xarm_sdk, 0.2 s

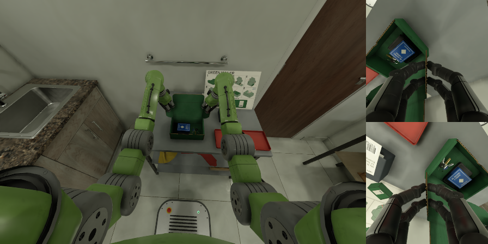R 670 -129 991, 20 15 -97, -60 80 0, 0, tips 18 -6 146, 18 6 146, -18 6 147, -18 -6 146. L 670 126 991, 19 -16 -97, 64 76 0, 0, tips 19 4 146, 18 -8 146, -18 -7 146, -18 5 146. Base. Camera 111 4 1571, 61 3 -79, 5 -100 0
right.set_servo_cartesian([669.8, -128.5, 990.8, 180.0, 14.7, -142.9])
right.set_gripper_position(0)
right.move_thumb(18.5, -6.2, 145.7)
right.move_index(18.4, 5.8, 145.6)
right.move_middle(-18.4, 6.4, 146.7)
right.move_ring(-18.4, -5.6, 146.1)
left.set_servo_cartesian([670.5, 125.6, 991.0, 179.9, 14.5, 139.9])
left.set_gripper_position(0)
left.move_thumb(18.8, 4.2, 146.1)
left.move_index(18.4, -7.7, 146.0)
left.move_middle(-18.4, -7.1, 145.9)
left.move_ring(-18.4, 5.0, 145.8)
base.move(0.0, 0.0, 0.0)

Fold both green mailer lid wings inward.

right.set_servo_cartesian([663.9, -118.6, 991.0, 179.9, 14.7, -158.9])
right.set_gripper_position(2)
right.move_thumb(18.5, 23.0, 126.3)
right.move_index(18.4, -32.3, 115.7)
right.move_middle(-18.4, -36.5, 113.2)
right.move_ring(-18.4, 35.0, 113.9)
left.set_servo_cartesian([664.7, 115.9, 991.2, 180.3, 14.7, 157.0])
left.move_thumb(18.7, -25.9, 125.4)
left.move_index(18.4, 33.5, 114.6)
left.move_middle(-18.4, 33.3, 115.4)
left.move_ring(-18.4, -34.0, 114.6)
base.move(0.0, 0.1, 0.0)
